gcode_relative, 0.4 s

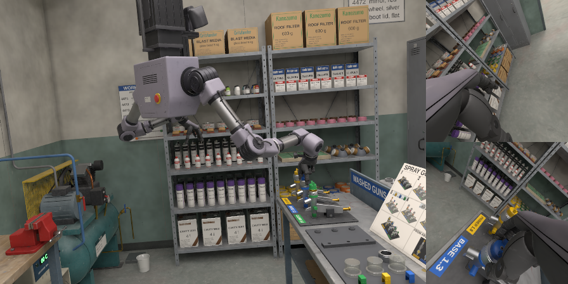R 490 -380 144, -1 -1 -100, 61 79 -2, 38, tips 14 20 124, 23 73 125, 5 73 125, -11 40 62, -27 38 56. L 401 362 323, 0 0 -100, -100 0 0, 96, tips 15 12 123, 26 -105 124, 5 -106 125, -16 -106 122, -40 -102 103. Base. Camera -892 -1358 583, 64 76 -13, 76 -65 -8

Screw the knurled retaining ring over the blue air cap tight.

T1 G91 G1 X1.0 Y-1.5 Z-0.4 A0.2 B0.1 C-46.5 S23.2
T1 M100 (index) 0.0 -1.0 -0.2
T1 M100 (middle) 0.0 -1.1 -0.5
T1 M100 (ring) -0.1 0.5 -3.0
T1 M100 (little) -0.1 0.5 -2.9
